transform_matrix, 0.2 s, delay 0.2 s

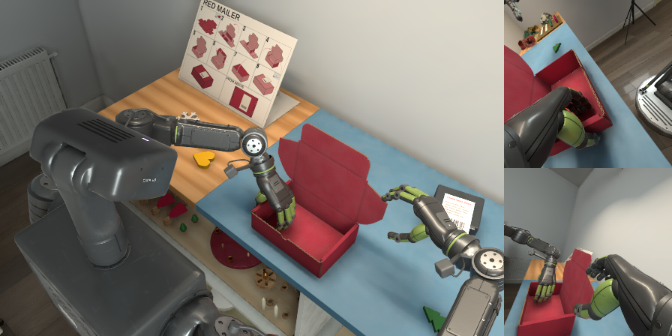R 534 -236 1083, -4 76 -65, 48 58 65, 64, tips 15 7 124, 21 86 125, 4 86 125, -13 87 122, -28 89 109. L 471 51 882, -13 8 -99, 0 100 8, 49, tips 15 -15 125, 21 -78 125, 4 -78 125, -12 -79 121, -28 -81 109. Base. Camera -141 -454 1893, 51 47 -72, 68 -74 0
right matrix: -0.875 0.483 -0.037 0.534 0.290 0.583 0.759 -0.236 0.388 0.653 -0.650 1.083; gripper: 0.064; thumb: 0.015 0.007 0.124; index: 0.021 0.086 0.125; middle: 0.004 0.086 0.125; ring: -0.013 0.087 0.122; little: -0.028 0.089 0.109
left matrix: -0.991 -0.001 -0.131 0.471 -0.011 0.997 0.079 0.051 0.131 0.080 -0.988 0.882; gripper: 0.049; thumb: 0.015 -0.015 0.125; index: 0.021 -0.078 0.125; middle: 0.004 -0.078 0.125; ring: -0.012 -0.079 0.121; little: -0.028 -0.081 0.109
base: 0.000 0.000 0.000

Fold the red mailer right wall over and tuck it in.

right matrix: -0.869 0.493 0.040 0.590 0.309 0.479 0.822 -0.170 0.386 0.727 -0.569 1.098; middle: 0.004 0.087 0.125; ring: -0.013 0.086 0.122
left matrix: -0.991 0.000 -0.134 0.471 -0.011 0.996 0.086 0.051 0.134 0.087 -0.987 0.877; gripper: 0.034; thumb: 0.014 -0.023 0.124; index: 0.021 -0.079 0.125; middle: 0.004 -0.081 0.126
